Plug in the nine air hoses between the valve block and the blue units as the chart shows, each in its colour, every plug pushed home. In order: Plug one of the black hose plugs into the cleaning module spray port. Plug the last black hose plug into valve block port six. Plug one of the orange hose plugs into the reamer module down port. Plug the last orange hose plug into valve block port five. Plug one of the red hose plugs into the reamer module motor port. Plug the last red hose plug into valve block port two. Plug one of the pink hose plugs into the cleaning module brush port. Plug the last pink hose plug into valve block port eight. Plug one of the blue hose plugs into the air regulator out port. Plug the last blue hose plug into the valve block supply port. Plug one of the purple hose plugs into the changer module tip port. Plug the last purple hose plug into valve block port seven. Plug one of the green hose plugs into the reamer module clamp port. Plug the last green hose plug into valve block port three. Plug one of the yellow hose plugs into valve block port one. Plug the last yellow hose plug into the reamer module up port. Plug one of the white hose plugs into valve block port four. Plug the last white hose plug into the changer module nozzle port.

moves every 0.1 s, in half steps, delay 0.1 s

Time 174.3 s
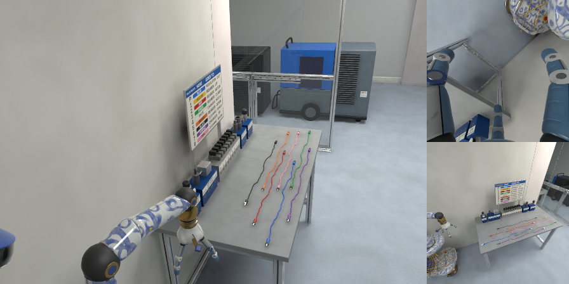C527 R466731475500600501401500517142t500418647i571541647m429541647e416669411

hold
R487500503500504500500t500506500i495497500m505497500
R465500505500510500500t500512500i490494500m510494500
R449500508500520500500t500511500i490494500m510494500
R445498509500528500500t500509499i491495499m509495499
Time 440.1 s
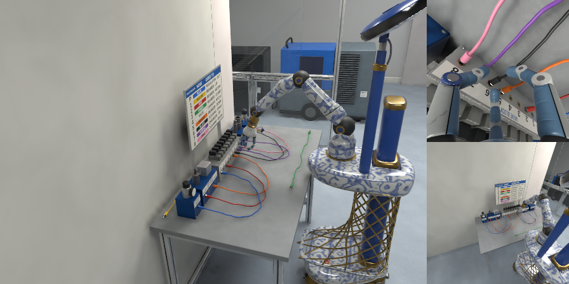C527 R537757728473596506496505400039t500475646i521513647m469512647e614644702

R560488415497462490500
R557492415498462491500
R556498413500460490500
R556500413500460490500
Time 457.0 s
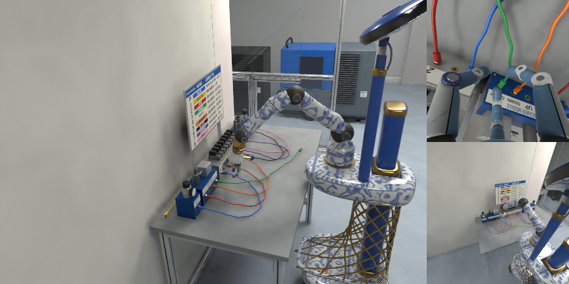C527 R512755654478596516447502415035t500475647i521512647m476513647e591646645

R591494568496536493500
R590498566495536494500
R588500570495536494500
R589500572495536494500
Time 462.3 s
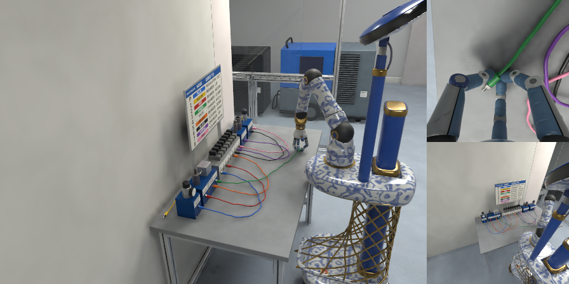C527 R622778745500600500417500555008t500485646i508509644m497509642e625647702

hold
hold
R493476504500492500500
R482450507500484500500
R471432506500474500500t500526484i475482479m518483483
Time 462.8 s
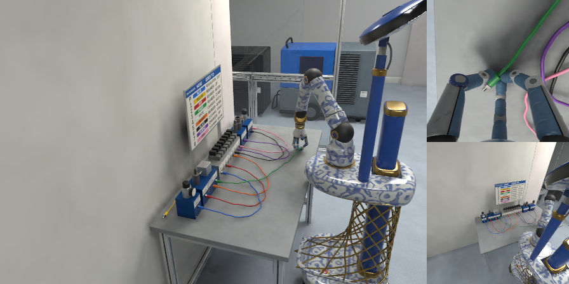C527 R621773746500600500414500550008t500485646i508509644m497509642e626644700

R460426504500466500500t500526485i476482480m517483484
R444430504500462500500t500528482i473481476m520482480
R432442499500462500500t500531479i470479471m523480476
R422456494500462500500
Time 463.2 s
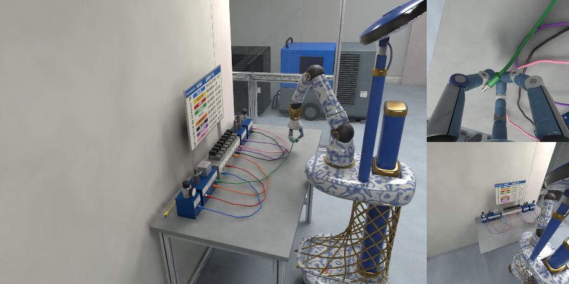C527 R610758747500600500403500526008t500485646i508509644m497509642e625638692

R416466489500462500500t500529481i472480474m521481479
R412476487500462500500t500524486i478483482m515484486
R409484486500462500500t500523487i479484483m514485487
R409490484501462502500
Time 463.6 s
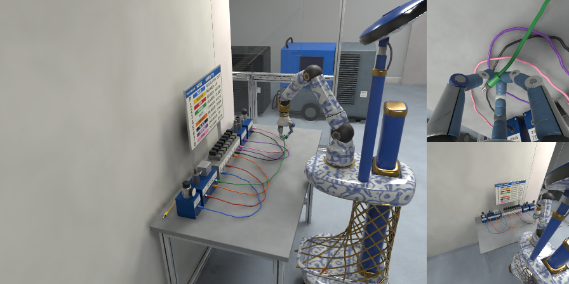C527 R591753744500600501400501498008t500485646i509509644m497509642e620638689

R410494478501462502500
R413496473501462502500
R415498469500464500500
R417500462500462500500
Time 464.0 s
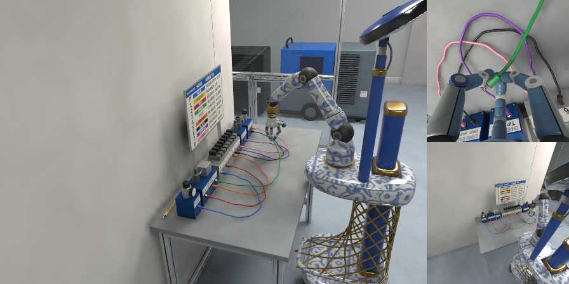C527 R572752739500600501404501471008t500485646i509509644m497509642e614641687

R419502455501462502500
R423504449500462503500
R426504444500462503500
R431506438500462500500
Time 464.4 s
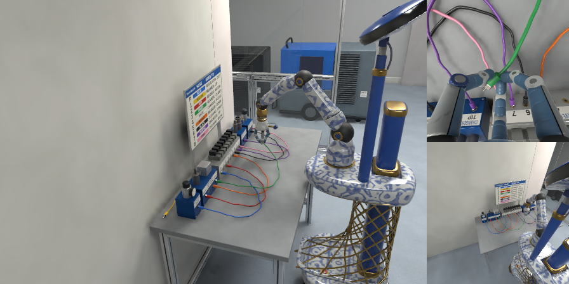C527 R556752728499600501416500445008t500485646i509509644m497509642e608644685

R436506434501462502500
R442510432501462502500
R445512429500462503500
R443512427498462501500e470512476
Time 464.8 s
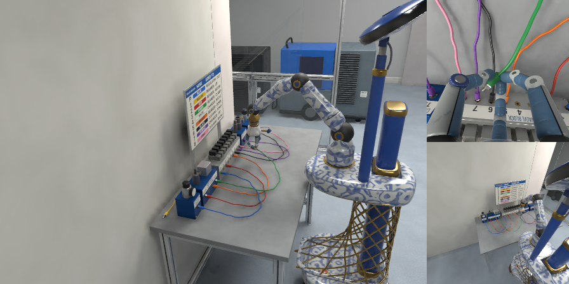C527 R543755714498600502435500424008t500485646i509509644m497509642e602645681

R445514429500464500500
R442520432501462502500
R439524438500462503500
R437534448498462501500t500525485i477483481m516484485
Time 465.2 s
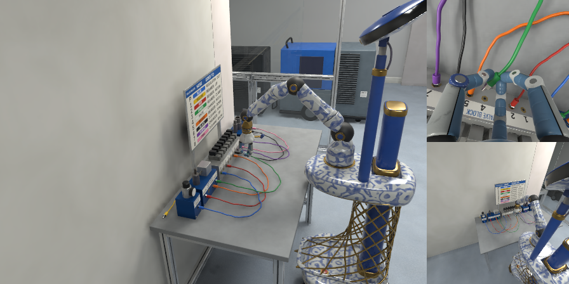C527 R530759699498600502458500409008t500485646i509509644m497509642e595650676

R438540462500466500500t500528483i474481477m519482481
R450540484501472502500t500530480i471480473m522481478
R467534501500478503500t500531479i470479471m523480476
R484520505
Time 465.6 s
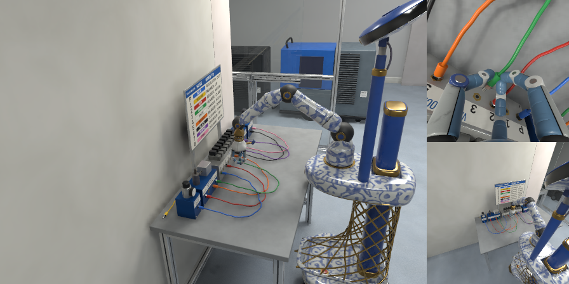C527 R520767695498600501479501402008t500485646i508509644m497509642e587660677

R495508504t500529481i472480475m521481479
Rt500524486i478484482m515484486
Rt500523487i479484483m514485487
hold
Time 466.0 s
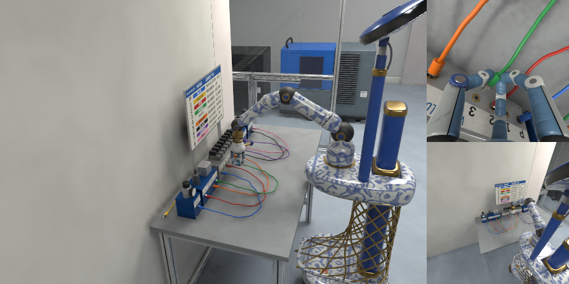C527 R519768695497600501480500402008t500485646i508509644m497509642e587661678

hold
hold
R487496503500498500500
R475496507500496500500
R475498507
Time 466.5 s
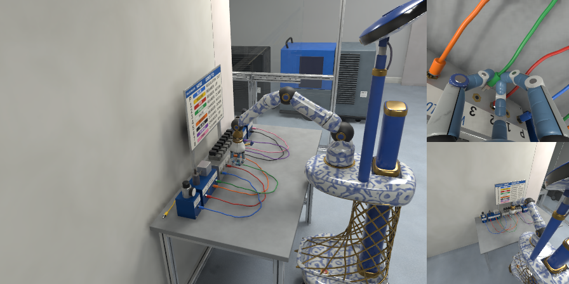C527 R517767696497600501481500402008t500485646i508509644m497508642e585663678

R482498507
R488498504
R490500503501500502500
R491500502504500507500
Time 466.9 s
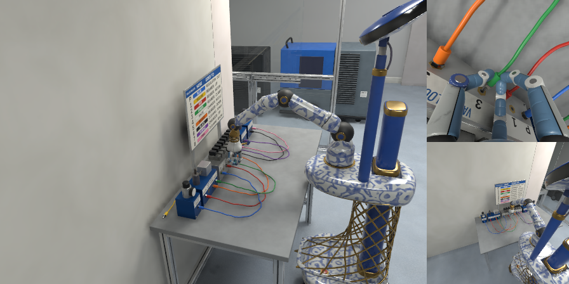C527 R514767697497600501482500402008t500485646i508509644m497508642e584665678

R496502501506500513500
Rt500526484i475482479m518483483
Rt500529481i473480475m520482479
R498498501501500502500t500532479i470479472m523480476
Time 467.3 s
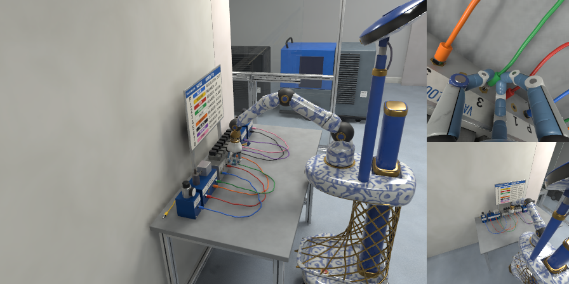C527 R513767697491600504482502402008t500485646i508509644m497508642e585663678

hold
hold
R497496500504500512500
R499496498510502525500
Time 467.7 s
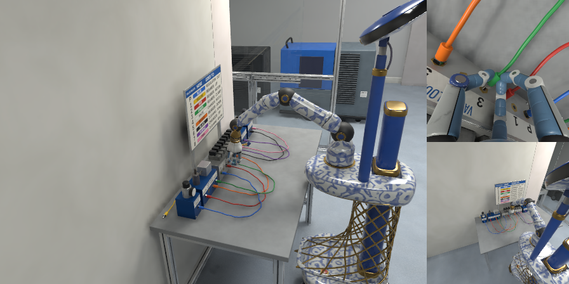C527 R513768698490599504481502402008t500485646i508509644m497509642e586661677

R499494498511502530500
R499494498511500530500
R499494498510500528500
R497494500510502525500
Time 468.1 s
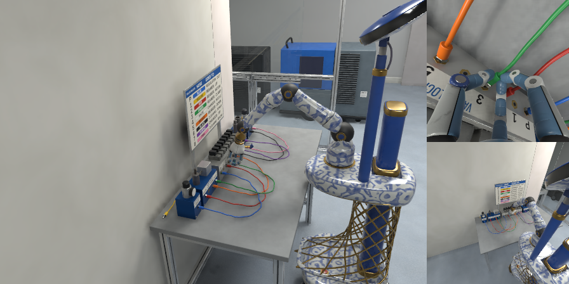C527 R512767697470595512480506402008t500485646i508509644m497509642e590654674

R493494504502502506500
R487494506496500488500
R484496508
R478498508499498496500
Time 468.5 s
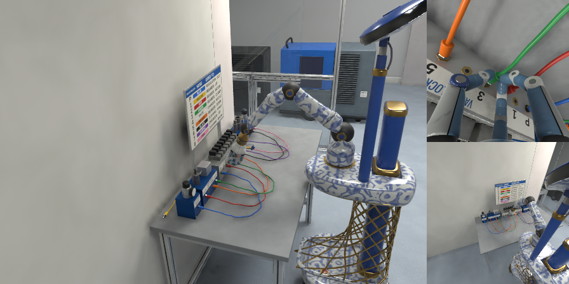C527 R512767698470594513479506402007t500486646i507508643m499510641e590655674

R476498509
R475500510
R481502505
R481500502500500503500
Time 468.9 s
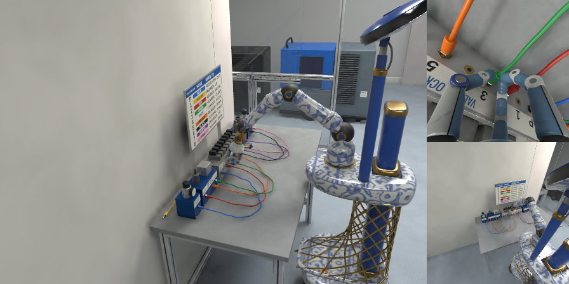C527 R510767699471595512479506402008t500486646i509508644m500510641e589656675

R487500500
R496500498
R500500497
R503500497
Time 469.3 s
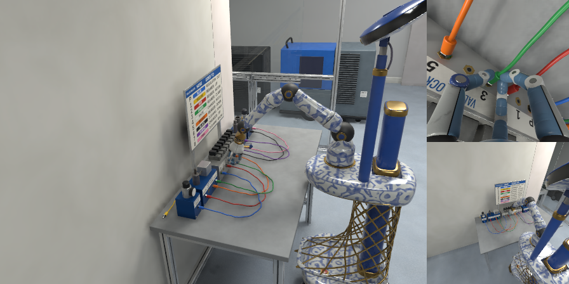C527 R511767698471595512479506402007t500486646i509507644m499509641e589655675

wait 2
Rm522480477
Rt500523486i478485482m515484485
R499500498t500508495i494494496m499494498
Rt500496500i509502503m486501505
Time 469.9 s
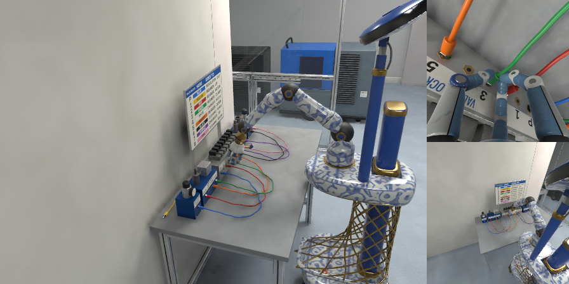C527 R511767698470595512479506402008t500485646i508507644m499509641e589655675

Rt500494500i511503503m484503505
Ri512503503
Ri510502503m489502503
Ri507502501m490500502
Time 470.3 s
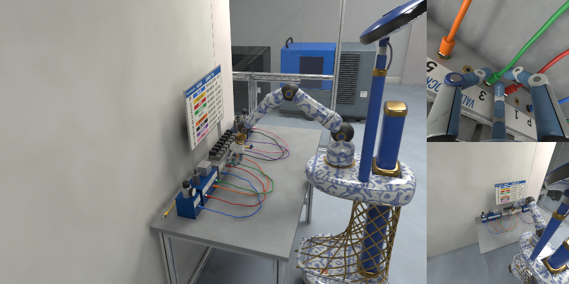C527 R511767698470595512480506402024t500479646i519510647m487511645e590655675

Rt500501500i501500500m490500502
Ri497500500
Ri496499500m491499502
Rm491499502
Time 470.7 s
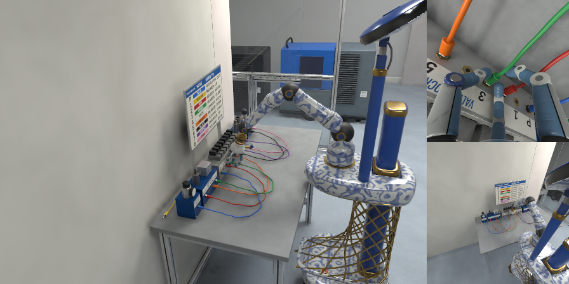C527 R511767698470594512480506402025t500480646i519511647m484511646e590655675

Rm491499501
Rm491499501
hold
Rm491499501
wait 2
R509476495499496498500t500496500i504502499m487501500
R524452485499490496500m486501500
